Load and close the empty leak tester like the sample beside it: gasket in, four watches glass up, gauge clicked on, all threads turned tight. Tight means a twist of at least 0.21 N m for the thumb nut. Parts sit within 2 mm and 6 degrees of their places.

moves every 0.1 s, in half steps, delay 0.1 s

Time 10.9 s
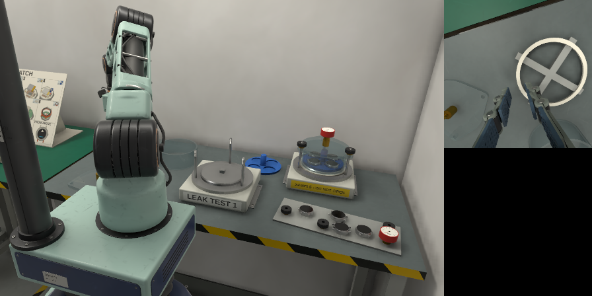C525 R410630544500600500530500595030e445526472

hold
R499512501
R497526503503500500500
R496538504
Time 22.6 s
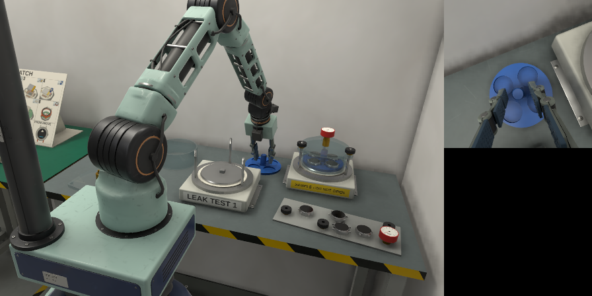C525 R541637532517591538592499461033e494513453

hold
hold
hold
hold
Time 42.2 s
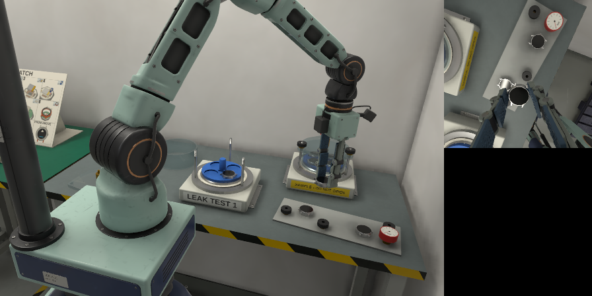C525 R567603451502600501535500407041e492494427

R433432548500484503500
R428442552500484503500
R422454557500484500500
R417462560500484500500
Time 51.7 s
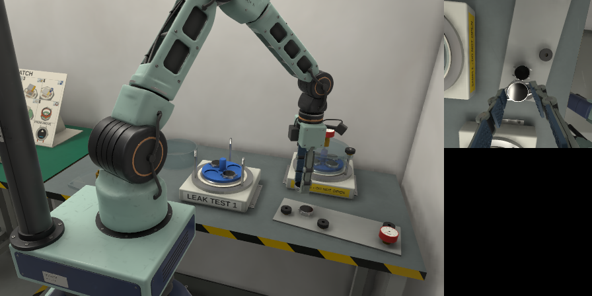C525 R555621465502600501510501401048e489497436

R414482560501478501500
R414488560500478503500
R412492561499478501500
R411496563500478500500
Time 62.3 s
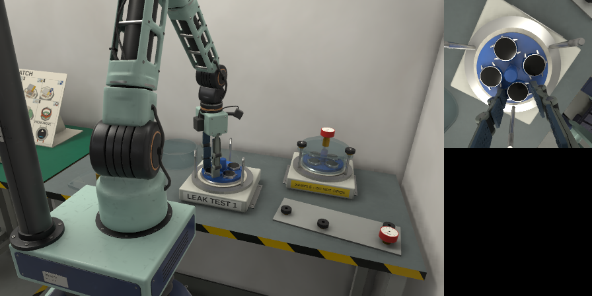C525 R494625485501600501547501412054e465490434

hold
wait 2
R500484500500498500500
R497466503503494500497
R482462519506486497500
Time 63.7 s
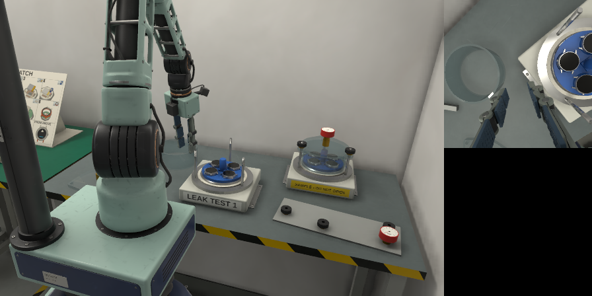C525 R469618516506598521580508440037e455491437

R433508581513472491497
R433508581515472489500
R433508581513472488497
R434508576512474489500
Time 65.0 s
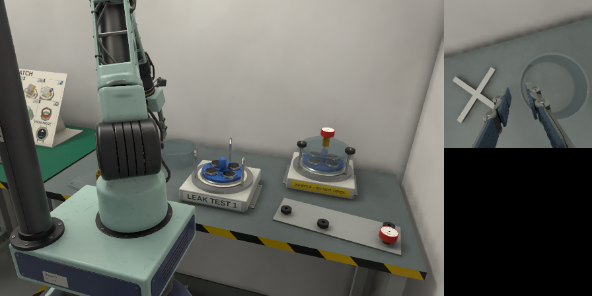C525 R444622546511591539596501472031e439503452

R501548499
R501548499
R500542500
R500534500
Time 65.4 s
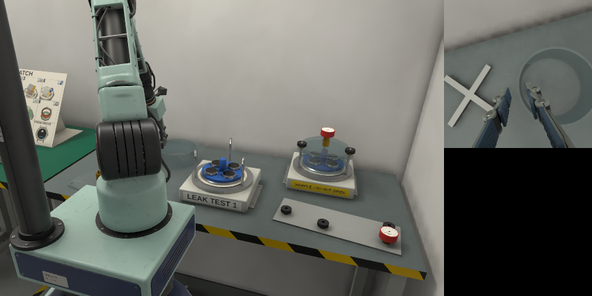C525 R444631546511592539596501472031e438508456

R500522500
R500510500
hold
hold
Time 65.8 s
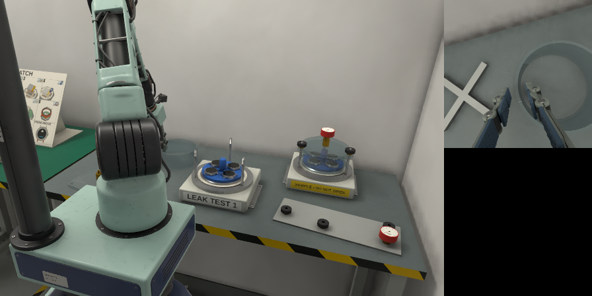C525 R444635546511592539596501472031e437509458

R500500500500500500469
hold
hold
hold
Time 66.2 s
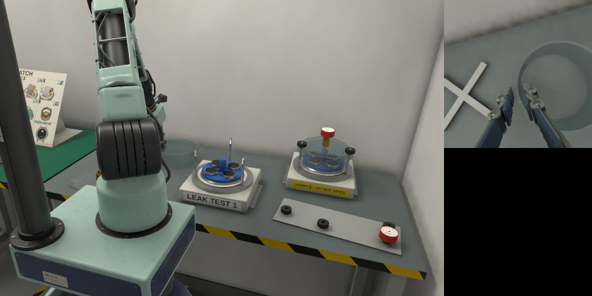C525 R444635546511592539596501472007e437509458

hold
hold
hold
hold
R504480496
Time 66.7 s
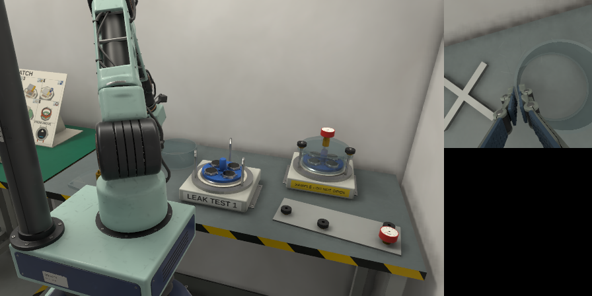C525 R444635546510592539596501472006e438509458

R509460492499502499500
R516434482499506499500
R524418473499510499500
R531404469500510500500
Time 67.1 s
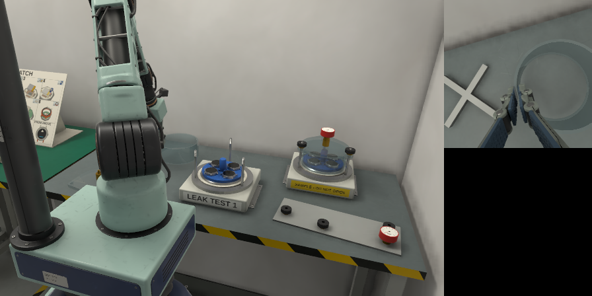C525 R446625543512592538595501469006e440502450

R534404466500510500500
R538410462499512499500
R544414454499514499500
R553426446499512499500
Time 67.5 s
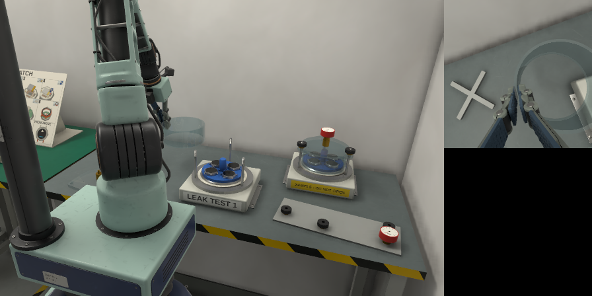C525 R455603534515592537592501460006e444491435

R562438438499512499500
R570456431499514499500
R571474427499514499500
R574488427500512500500
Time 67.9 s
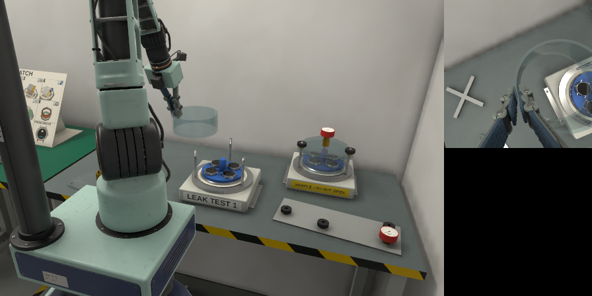C525 R467593521518592536588501453006e451484420

R574496424499512499500
R573498425499512499500
R564502433499510499500
R544512454499508499500
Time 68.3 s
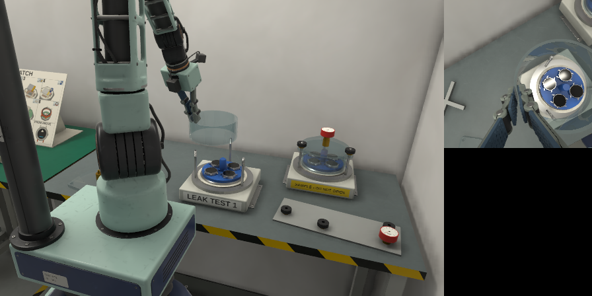C525 R484593503521591535584502445006e457481407

R527520476499506499500
R509514492
hold
R500498500
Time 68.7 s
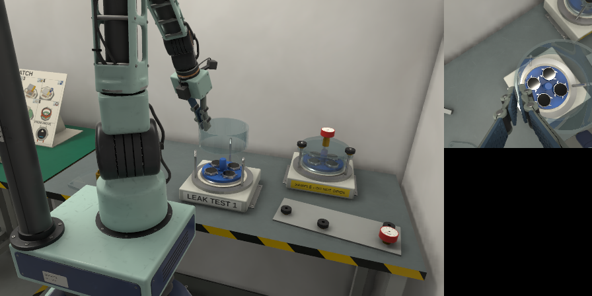C525 R488596500522591534582501443006e458481407

hold
R500502500
R501514499
R500530497501500501500
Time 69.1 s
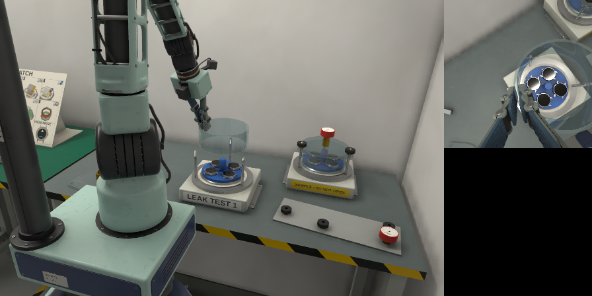C525 R488596500522591534582501443006e457481408

R500550497
R499564499
R500566500
R500560500
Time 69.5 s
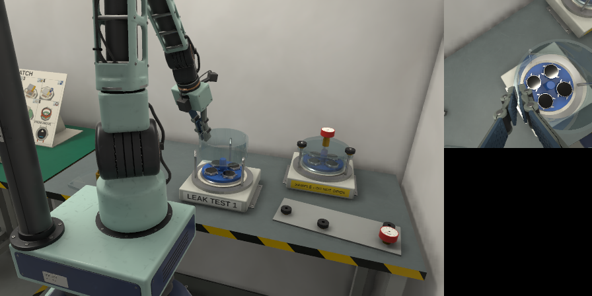C525 R488610500521591534582502443006e455483418

R500542500
R501528499
R501520499
R500518500
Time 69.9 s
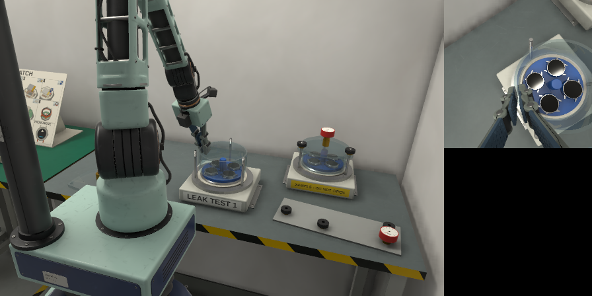C525 R488617500521591534582502443005e454485424

R500518500
R499518499
R500512500
hold
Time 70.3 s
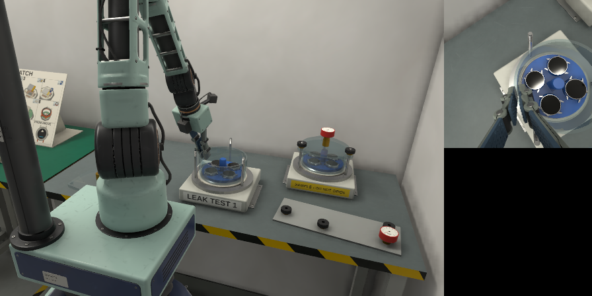C525 R488621500521591534582503443006e454487428

hold
R500502500500500500513
hold
hold
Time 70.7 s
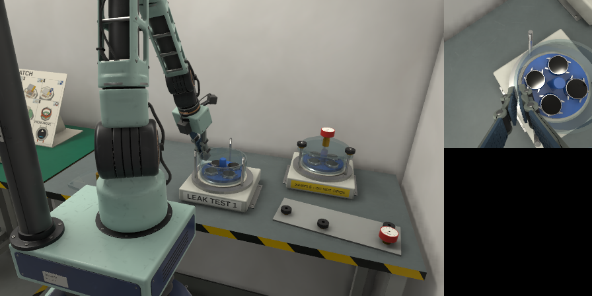C525 R488621500521592534582503443013e454487428

hold
hold
hold
R500480500
R499458501500498500503
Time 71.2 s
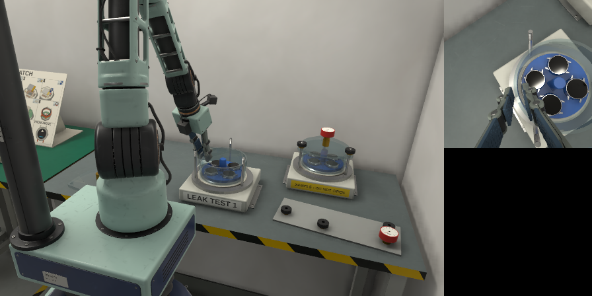C525 R488620500521591534582502443019e454486426

R489438500499494499500
R472432499497488500506
R439454499497482500500
R409484499497478500503
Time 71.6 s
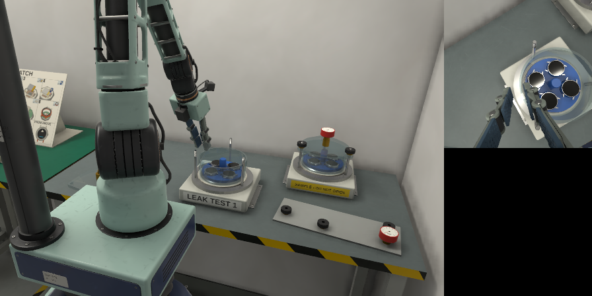C525 R484608500519592535586502448025e455482414

R391502500497476500500
R391506500496476501503
R392512498497476503500
R392518498499476501503
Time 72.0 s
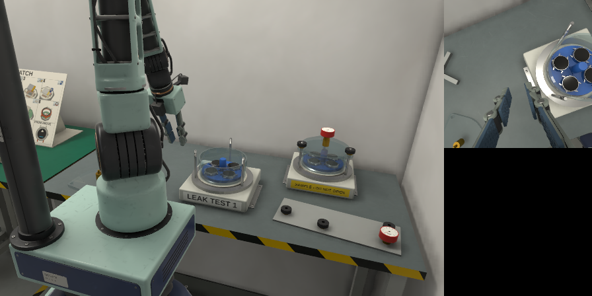C525 R461608499513593536593501464031e452482413

R394526497500476500500
R395530498499476501504
R398536498499476501500
R401540499500476500503
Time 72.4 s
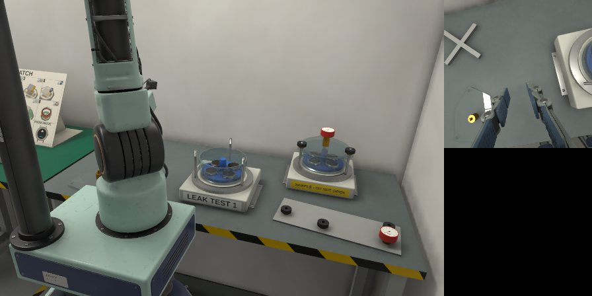C525 R438614499507593537598500481038e445484418

R397542497501476501500
R398540498501478501503
R405538497501478501500
R412536499501478501500
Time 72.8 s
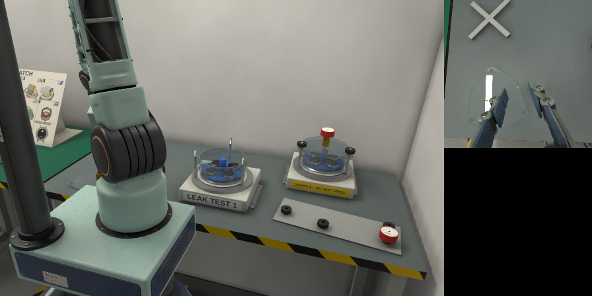C525 R416623499501593538600500498045e432489424

R428528498501482501500
R446520498501488501500
R472510499501494501500
hold
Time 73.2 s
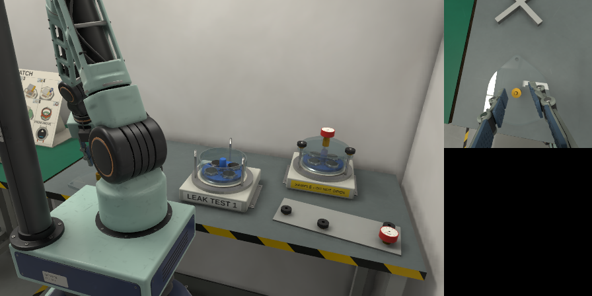C525 R402628499496592538600500509045e425492426

R500500500499498501500
hold
R501500501500500500500
hold
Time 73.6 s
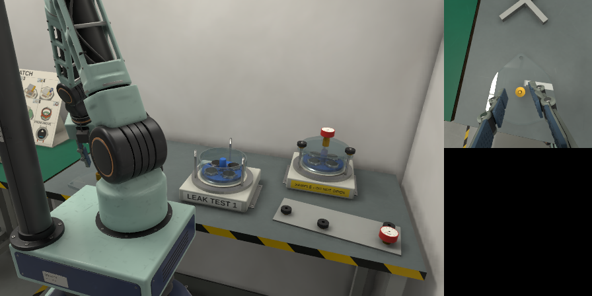C525 R401628499496592538599500510045e426492427

hold
R501512499
R501526499
R500536500
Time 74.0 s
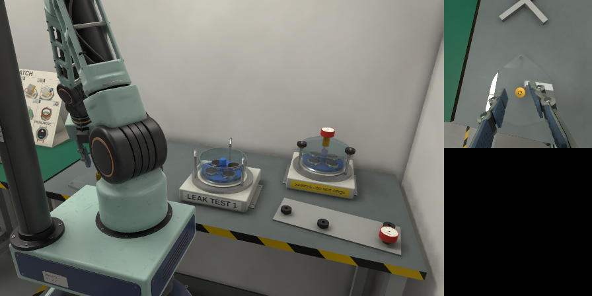C525 R402630499496592538599500510045e424494428

R500538500
R499534499
R500530500
R500518500
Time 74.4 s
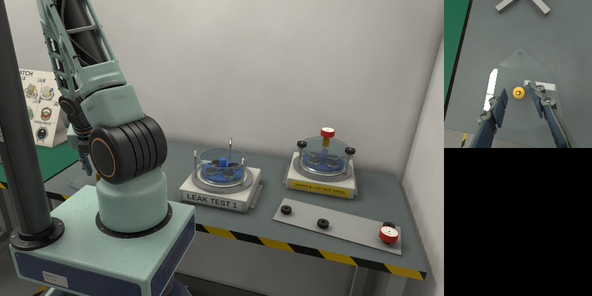C525 R401639499496592538599500510045e417498431

R500508500
hold
hold
R500500500500500500465
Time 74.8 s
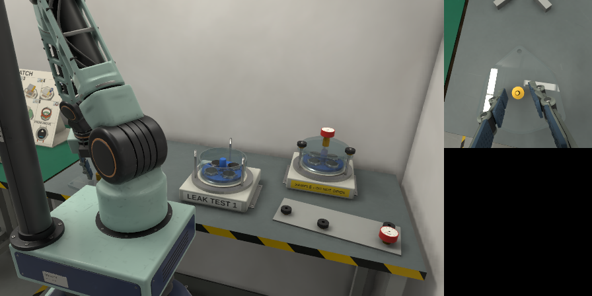C525 R401640499496592538599500510045e416499431

hold
hold
hold
hold
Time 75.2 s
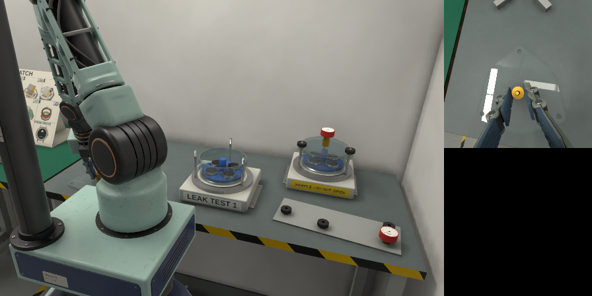C525 R401640499496592538599500510021e416499431

hold
hold
hold
R510484499
R523468498
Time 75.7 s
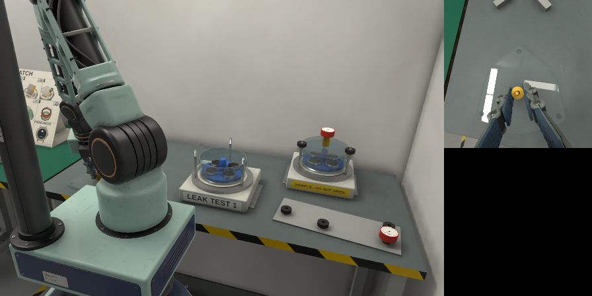C525 R402639498496592538599500510021e417498431

R547452498500502500500
R567444493500504500500
R578440491
R584438491500504500500
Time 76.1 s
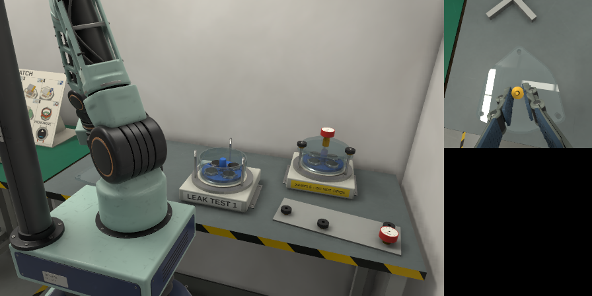C525 R413629497497592538600500509021e433489426

R584438494500504500500
R584438494500504500500
R584438491500504500500
R582438492500504500500
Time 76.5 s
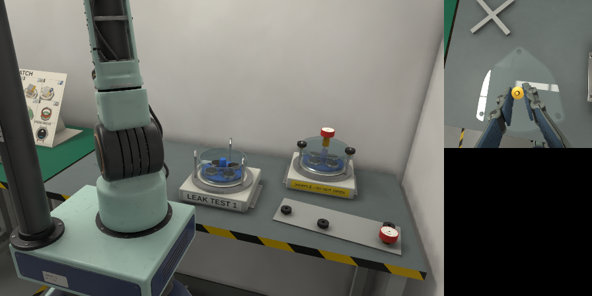C525 R432616496497592539600500506021e451483415

R584438494499504499500
R584440494499504499500
R587444494501504499500
R591448493501504499500
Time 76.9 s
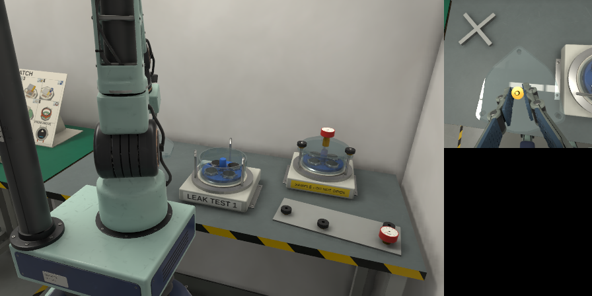C525 R452602494499592538600500503021e457480401

R595458491
R598468492500504500500
R601476492501504499500
R602484490500504497500
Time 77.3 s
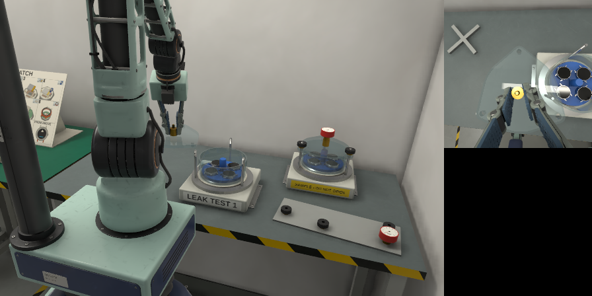C525 R471595492499592538600500501021e459480394

R604492492500504497500
R602500490499504499500
R598506492499504499500
R585514492501504499500
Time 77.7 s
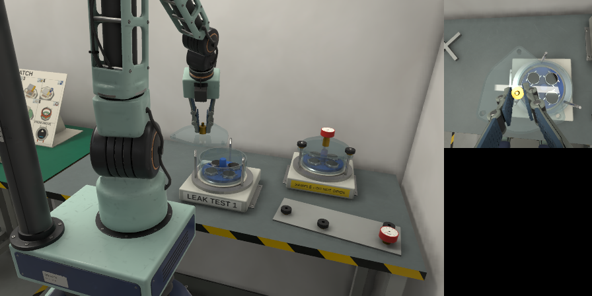C525 R495594489501593538600500498021e461480399

R555526495501504499500
R526532495500504497500
R507522499
hold
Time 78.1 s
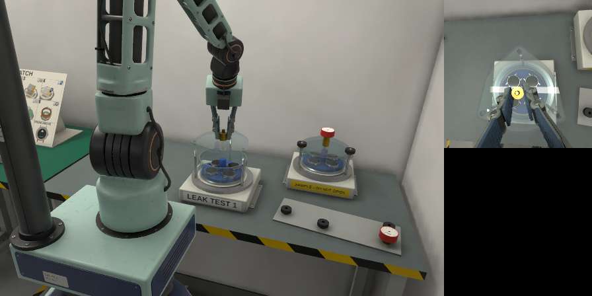C525 R503600489502592538600499496021e463481405

R499498499
hold
hold
hold
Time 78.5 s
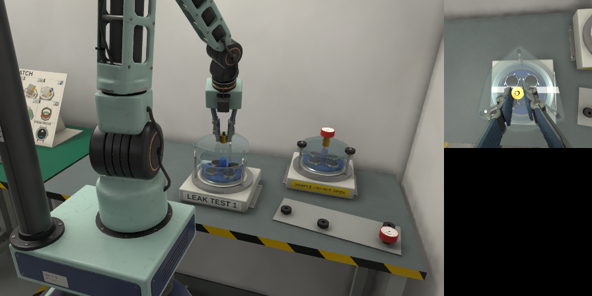C525 R503600489503592538600499496021e463481405

R500506500
R500514500
R500514500
R500510500
R500514500
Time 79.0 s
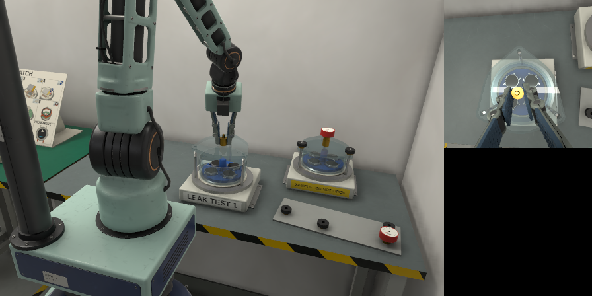C525 R503602489503592538600499496021e463481408

R500518500e498504521
R500520500
R499520499
R501520499
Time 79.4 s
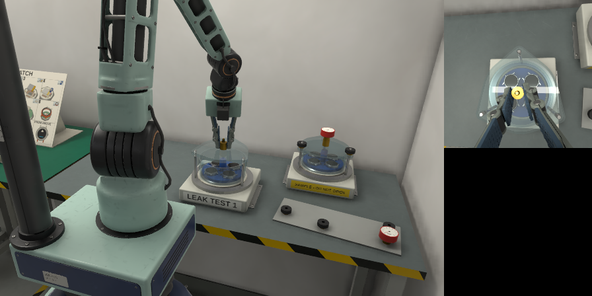C525 R503607489503592538600499496021e463482412

R501518499
R500510500
R499502499
hold
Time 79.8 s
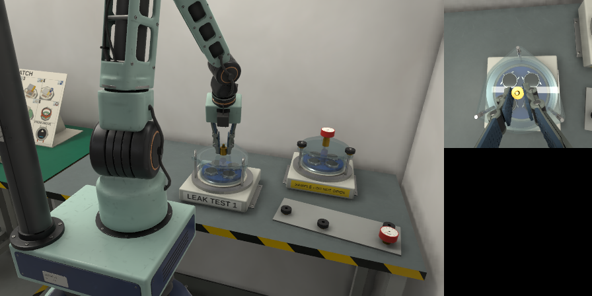C525 R503610489503592538600499496021e464483415

hold
R500502500500500500517
hold
hold
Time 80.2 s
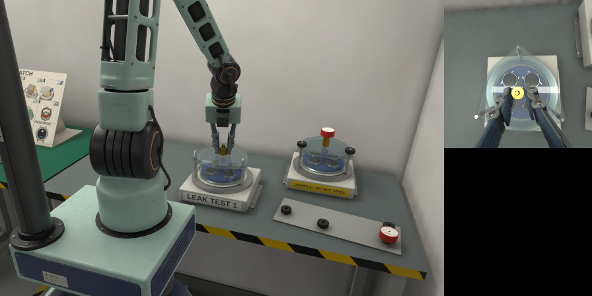C525 R503610489503592538600499496033e464483415

hold
hold
hold
R499480501
R501458499
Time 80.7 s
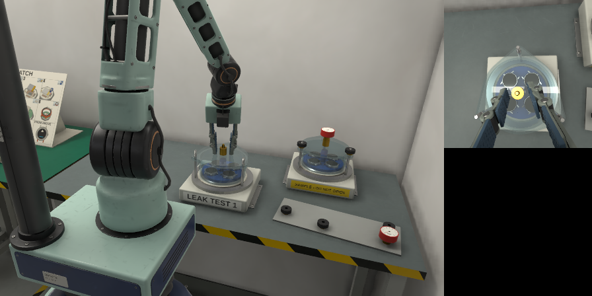C525 R503609489503592538600499496038e463482413

R517448489500506500500
R538452476499512501503
R562470464499516501500
R584490453497520500503
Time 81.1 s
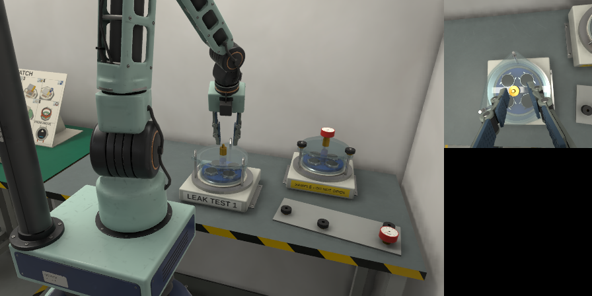C525 R509599485504592538600499490041e463481405

R594502446497522500500
R593504445497522500500
R592504446497522500500
R592508446497522500504
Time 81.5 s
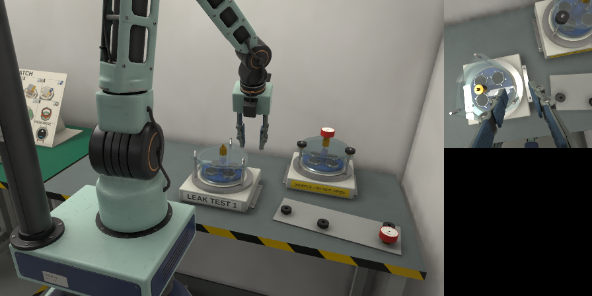C525 R528599474510593535597500474043e467482408

R593514447499522499500
R593518445499524499500
R590522447499524499500
R590526447500522497504e542522546
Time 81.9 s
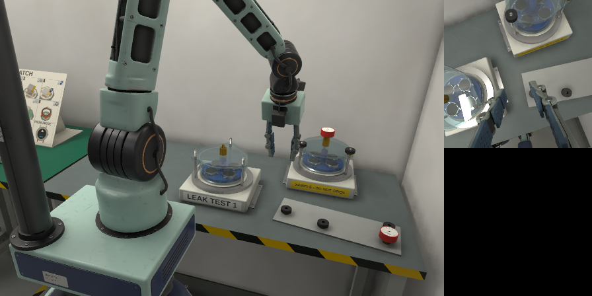C525 R548602462515593532591500458048e474484416

R587532450500522497500
R586536449500522497500
R586538449500522497500
R586538449500522497504
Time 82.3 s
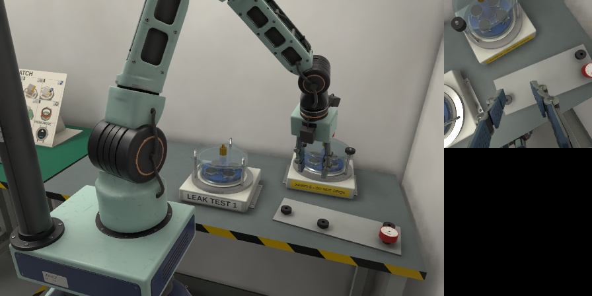C525 R570611449522593529582499442052e487491425

R586538451503522497500
R587540450503524497500
R586540449502522496500
R584538450502522496503e563546510
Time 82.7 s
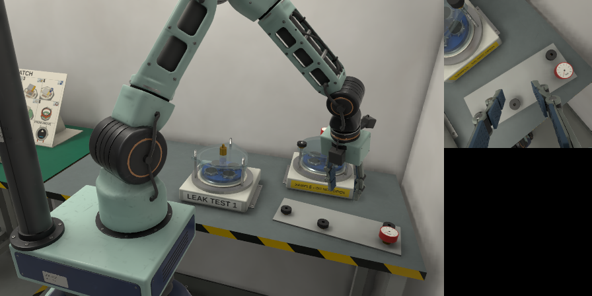C525 R588619438527593526571499430056e502500428

R583536451503522497500e563548507
R580536454503520497500e561548498
R567528463502516496500e548538494
R546520474502512496500e533528494
